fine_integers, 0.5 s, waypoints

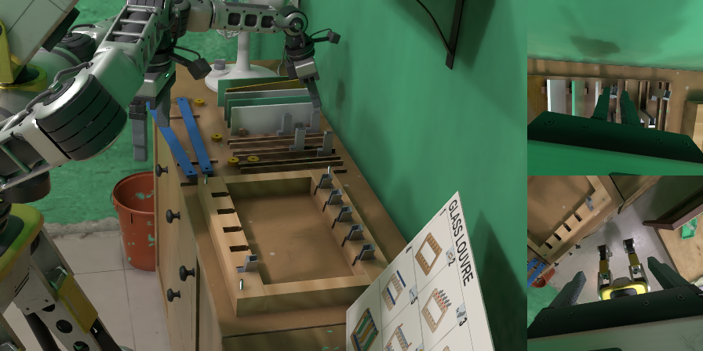R 278 -24 326, 0 0 -100, 0 -100 0, 110. L 469 665 107, 33 9 -94, 25 -97 0, 19. Base. Camera 638 -1161 941, -13 86 -50, 98 18 5
27792,-2430,32600,31415,-1,4,11000,46867,66522,10747,-30273,-3833,-5328,1877,0,0,0

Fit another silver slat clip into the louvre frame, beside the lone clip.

27794,-2430,32597,31415,0,1,11000,46687,66474,6891,-30262,-3845,-5321,1877,-19,0,1
